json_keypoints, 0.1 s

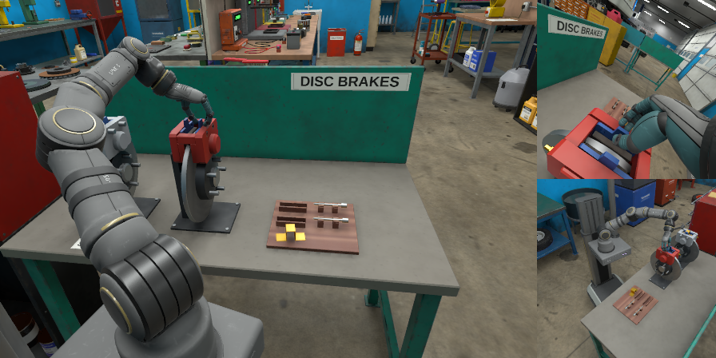R 533 224 1050, 30 2 -95, 22 -97 5, 15, tips 13 25 104, 17 53 105, 3 53 105. Base. Camera -165 -263 1350, 79 34 -50, 38 -92 -3
{"arm": {"points": [497.1, 221.7, 1164.6, 528.7, 241.3, 1049.2, 536.5, 207.0, 1050.8], "thumb": [12.8, 25.2, 104.5], "index": [17.4, 53.1, 105.1], "middle": [3.2, 53.0, 105.1]}, "base": [0.0, 0.0, 0.000]}

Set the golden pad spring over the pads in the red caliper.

{"arm": {"points": [497.1, 221.8, 1174.1, 528.2, 243.9, 1058.6, 537.1, 204.6, 1060.5], "thumb": [12.8, 20.2, 104.5], "index": [17.4, 58.1, 105.1], "middle": [3.2, 58.0, 105.1]}}
